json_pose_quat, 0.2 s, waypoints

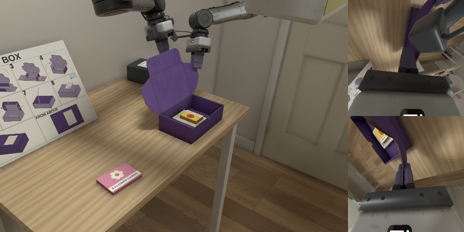R 364 -114 965, -22 37 -90, 86 -37 -36, 1. L 438 -5 1028, -34 -1 -94, -94 -2 34, 0. Base. Camera -238 873 1408, 50 -71 -51, -80 -60 5
{"right": {"position": [0.364, -0.114, 0.965], "rotation": [0.221, -0.827, -0.517, -0.003], "gripper": 0.001}, "left": {"position": [0.438, -0.005, 1.028], "rotation": [0.125, 0.703, -0.690, -0.121], "gripper": 0.000}, "base": [0.000, 0.000, 0.000]}

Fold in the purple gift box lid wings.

{"right": {"rotation": [0.221, -0.827, -0.517, -0.004], "gripper": 0.004}, "left": {"position": [0.423, -0.005, 1.034]}}
